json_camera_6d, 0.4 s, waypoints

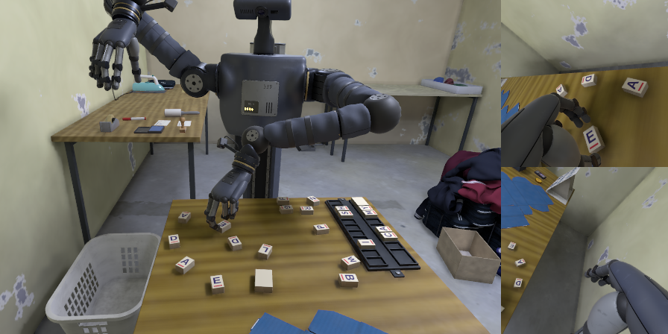R -287 -199 728, -3 93 38, -14 37 -92, 96, tips 15 -12 123, 21 106 124, 4 106 125, -13 107 122, -28 104 102. L -70 136 817, -3 93 37, 63 -27 73, 47, tips 15 -15 124, 24 -77 125, 6 -77 125, -10 -40 66, -22 -39 60. Base. Camera 465, 3 -93 -38
{"right": {"position": [-0.287, -0.199, 0.728], "rotation": [0.990, 0.080, -0.116, -0.137, 0.368, -0.920], "gripper": 0.096, "thumb": [0.015, -0.012, 0.123], "index": [0.021, 0.106, 0.124], "middle": [0.004, 0.106, 0.125], "ring": [-0.013, 0.107, 0.122], "little": [-0.028, 0.104, 0.102]}, "left": {"position": [-0.070, 0.136, 0.817], "rotation": [-0.779, -0.257, 0.571, 0.626, -0.274, 0.731], "gripper": 0.047, "thumb": [0.015, -0.015, 0.124], "index": [0.024, -0.077, 0.125], "middle": [0.006, -0.077, 0.125], "ring": [-0.010, -0.040, 0.066], "little": [-0.022, -0.039, 0.060]}, "base": [0.000, 0.000, 0.000]}

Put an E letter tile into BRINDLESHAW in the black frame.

{"right": {"position": [-0.286, -0.199, 0.727], "rotation": [0.990, 0.080, -0.116, -0.138, 0.368, -0.919], "gripper": 0.096, "thumb": [0.015, -0.012, 0.123], "index": [0.021, 0.106, 0.124], "middle": [0.004, 0.106, 0.125], "ring": [-0.013, 0.107, 0.122], "little": [-0.028, 0.104, 0.102]}, "left": {"position": [-0.071, 0.147, 0.821], "rotation": [-0.779, -0.258, 0.571, 0.626, -0.273, 0.730], "gripper": 0.034, "thumb": [0.015, -0.022, 0.124], "index": [0.024, -0.069, 0.125], "middle": [0.006, -0.070, 0.125], "ring": [-0.010, -0.041, 0.067], "little": [-0.021, -0.040, 0.059]}, "base": [0.000, 0.000, 0.000]}
